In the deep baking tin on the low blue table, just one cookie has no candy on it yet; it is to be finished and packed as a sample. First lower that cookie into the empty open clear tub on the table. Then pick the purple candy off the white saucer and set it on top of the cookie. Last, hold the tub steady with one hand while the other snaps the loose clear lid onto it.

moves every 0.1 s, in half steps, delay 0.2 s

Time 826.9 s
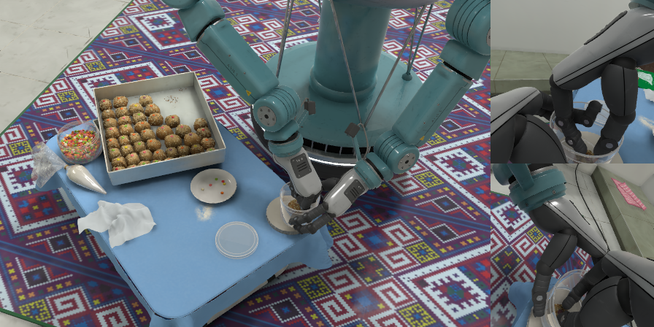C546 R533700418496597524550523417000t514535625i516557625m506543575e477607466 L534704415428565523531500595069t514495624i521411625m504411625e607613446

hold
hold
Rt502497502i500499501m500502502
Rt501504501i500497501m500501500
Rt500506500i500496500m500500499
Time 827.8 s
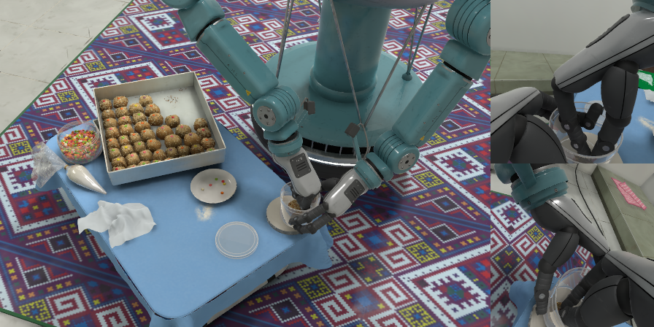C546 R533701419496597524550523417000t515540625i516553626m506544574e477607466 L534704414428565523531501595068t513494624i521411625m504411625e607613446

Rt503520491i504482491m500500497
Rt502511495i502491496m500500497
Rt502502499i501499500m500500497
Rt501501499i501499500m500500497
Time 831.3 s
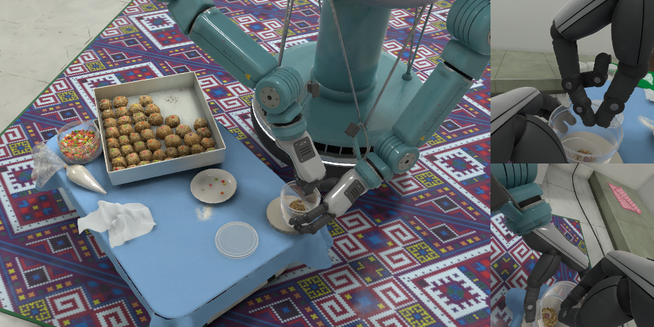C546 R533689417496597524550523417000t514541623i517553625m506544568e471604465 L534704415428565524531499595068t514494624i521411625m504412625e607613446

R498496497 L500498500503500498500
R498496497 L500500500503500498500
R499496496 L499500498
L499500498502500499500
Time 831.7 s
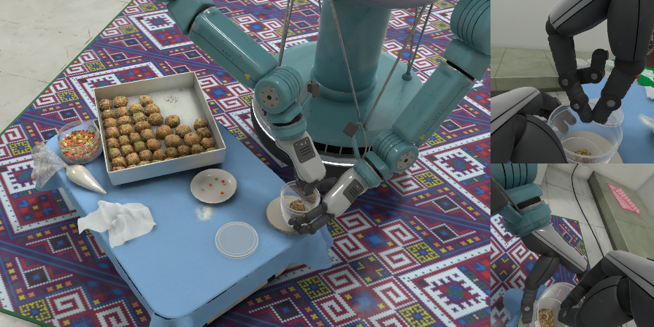C546 R533688416496597524550523417000t514541623i517553625m506544568e470604465 L534704415430567525531497595068t514494624i521411625m504411625e609613446

R499498498
R500498500
hold
hold
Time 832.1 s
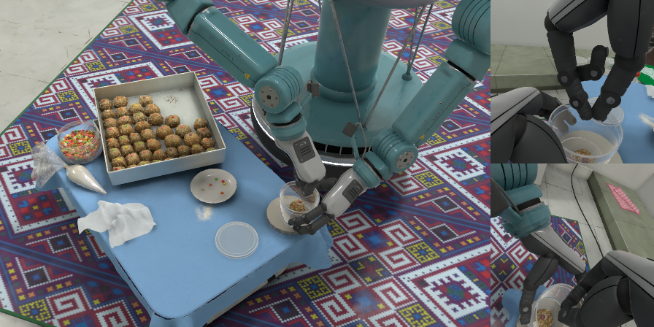C546 R533687416496597524550523417000t514541623i517553625m506544568e470604465 L534704414430567526531495595068t514494624i521411625m504411625e609613446

R500500500
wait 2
Ri501498499 L500500500500500497500
Lt502493500
L499498498500500497500
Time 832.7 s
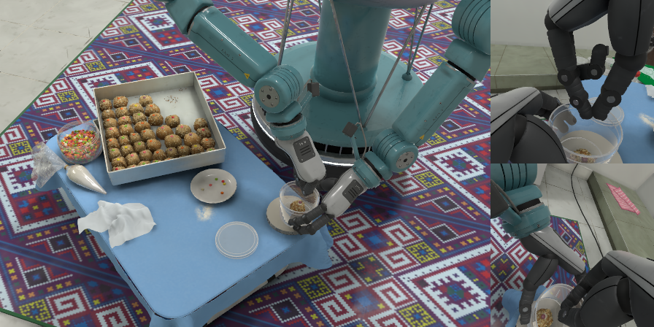C546 R533687416496597524550523417000t514541623i517553625m506544568e470604465 L534704414431567526531495595068t514494624i521411625m504411625e610613446

L499498498502500496500
hold
L500500500502500499500
L500500500502500499500
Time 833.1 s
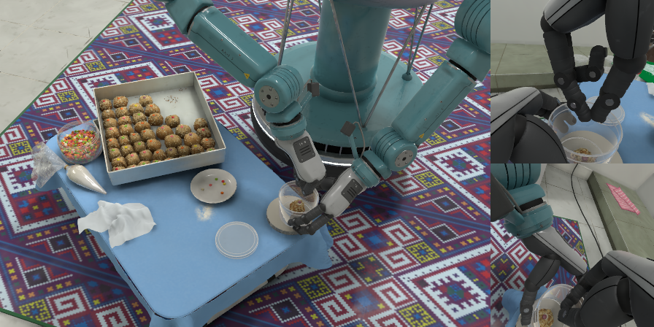C546 R533687416496597524550523417000t515542623i517553625m506544568e470604465 L533703414432569527531494595068t515494624i521411625m504411625e611613446

L499500498500500497500
hold
hold
hold
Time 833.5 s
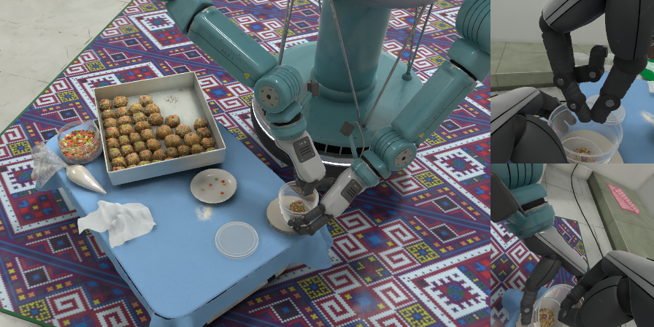C546 R533687416496597524550523417000t515542623i517553625m506544568e470604465 L533703414433570527531493595068t515494624i521411625m504411625e611613446

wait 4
Lt499492500
hold
hold
hold
Ri500497499
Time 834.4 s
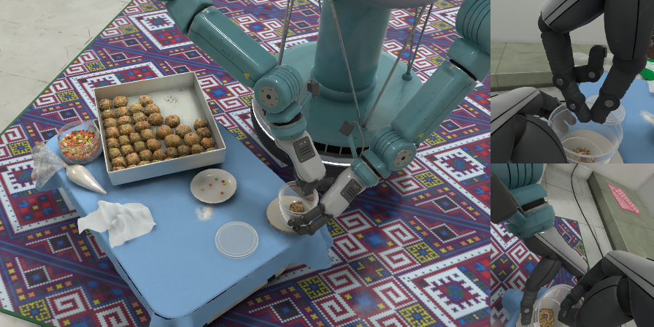C546 R533687416496597524550523417000t515542623i517553625m506544568e470604465 L533703414433569527531493595068t515494624i521411625m504411625e611613446

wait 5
Lt501492500
hold
hold
hold
hold
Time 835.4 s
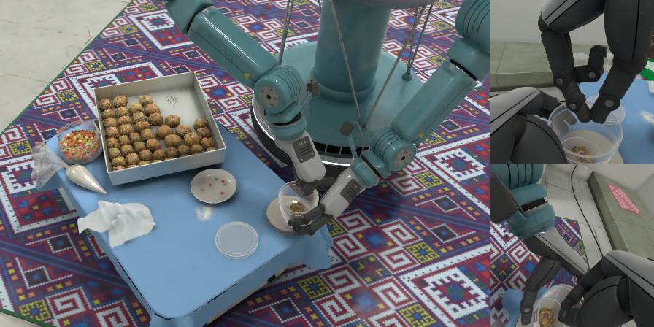C546 R533687416496597524550523417000t515542623i517553625m506544568e470604465 L533703414433569527531493595068t515494624i521411625m504411625e611613446

hold
hold
hold
hold
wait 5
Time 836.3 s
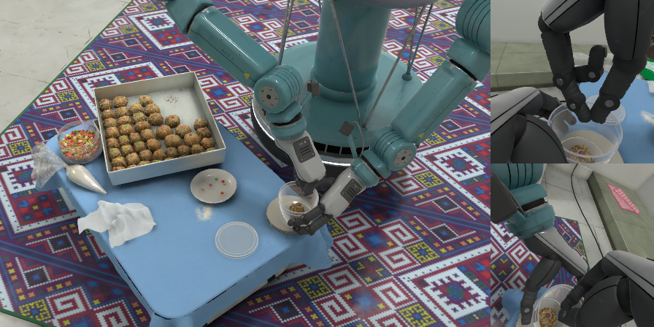C546 R533687416496597524550523417000t515542623i517553625m506544568e470604465 L533703414433569527531493595068t515494624i521411625m504411625e611613446

hold
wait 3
Lt502492500
hold
hold
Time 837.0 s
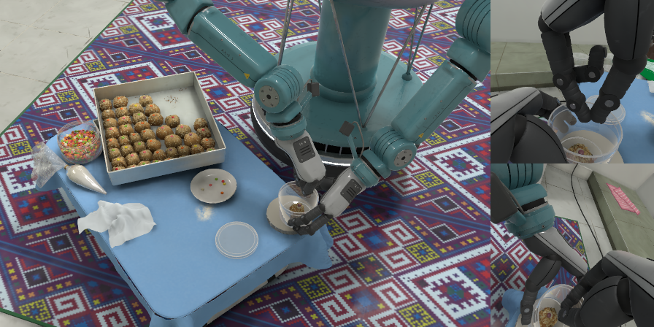C546 R533687416496597524550523417000t515542623i517553625m506544568e470604465 L533703414433569527531493595068t515494624i521411625m504411625e611613446

hold
hold
hold
hold
hold
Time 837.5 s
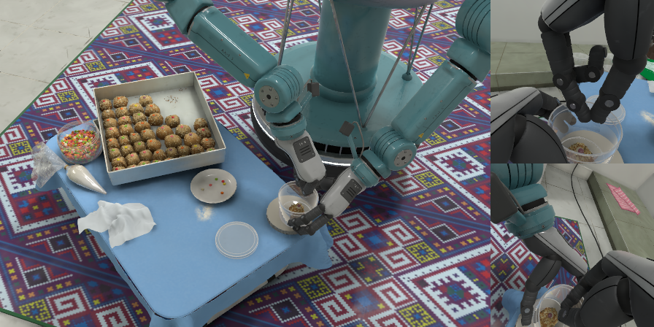C546 R533687416496597524550523417000t515542623i517553625m506544568e470604465 L533703414433569527531493595068t516494624i521411625m504411625e611613446

hold
Lt499493500
hold
hold
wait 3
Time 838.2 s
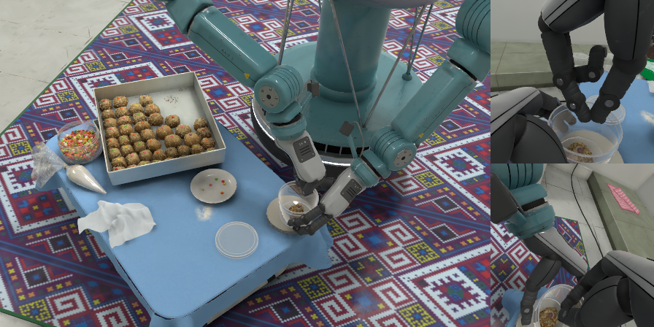C546 R533687416496597524550523417000t515542623i517553625m506544568e470604465 L533703414433569527531493595068t515494624i521411625m504411625e611613446

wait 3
L500500503497500500500t501494500i500504500
L500500503496500501500m500502500
L500500503496500501500
L501502502496500501500t500495501
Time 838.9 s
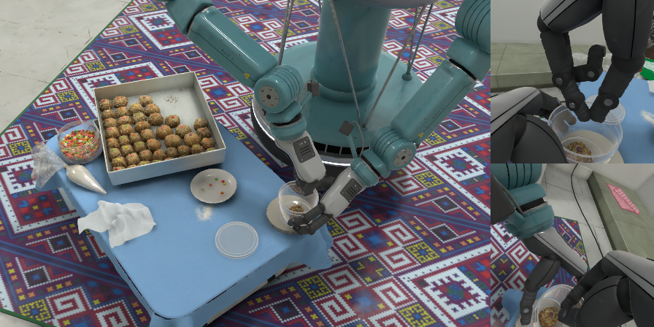C546 R533687416496597524550523417000t515542623i517553625m506544568e470604465 L533704414433570526531494595069t515494624i522411625m504411625e611614447

L501502502496502501500
L500502503496500501500t500495500m500501500
L498500501496500501500t500494500i500503501
L500502503496500501500
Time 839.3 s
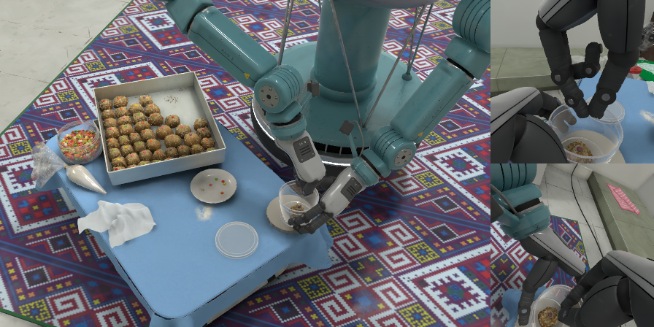C546 R533687416496597524550523417000t515542623i517553625m506544568e470604465 L533704415433570524531498595069t515495625i522411625m504412625e610614448

L500502500496500501500
hold
hold
hold
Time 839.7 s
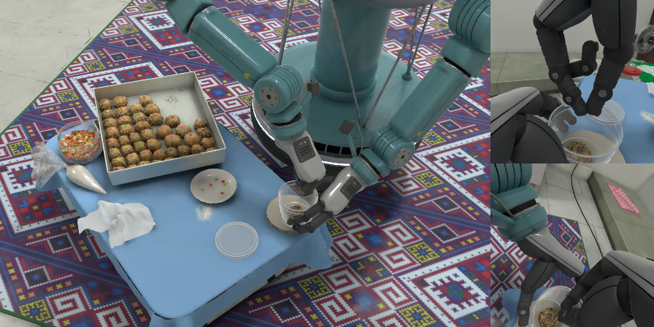C546 R533687416496597524550523417000t515542623i517553625m506544568e470604465 L533704415433571522531500595069t515495624i522410626m504411625e609614448

hold
R489498495497504500500 Lt500495500
R475496489494510499500 Li499504500
R455494483492518499500
R441494476487526499500i500498500
R429502470486530501500
